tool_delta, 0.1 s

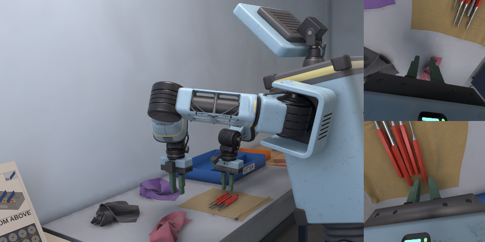R 162 498 1532, -7 100 5, -81 -9 58, 21. L -36 441 1352, 0 100 1, 79 1 -61, 26. Base. Camera 534, -1 14 99, 100 5 0

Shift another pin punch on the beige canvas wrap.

R499483499504500499503 L500500500 B500500500
